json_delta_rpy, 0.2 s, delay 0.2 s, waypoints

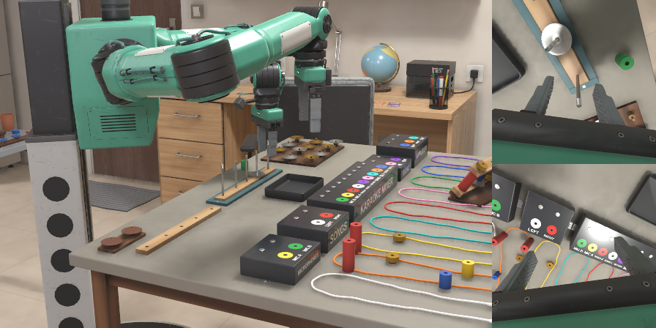R 461 -323 245, 0 0 -100, 0 100 0, 110. L 428 92 75, 0 0 -100, -30 95 0, 56. Base. Camera 156 -1776 569, 11 96 -27, 99 -12 -2

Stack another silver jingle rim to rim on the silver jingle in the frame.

{"right": {"position": {"x": 0.8, "y": 0.3, "z": 0.3}, "rotation": {"roll": 0.1, "pitch": 0.1, "yaw": 0.0}}, "left": {"position": {"x": 60.3, "y": 83.5, "z": 20.0}, "rotation": {"roll": 0.2, "pitch": -0.2, "yaw": -3.3}}, "base": {"forward": 0.2, "left": 0.3, "turn_left": 0.0}}
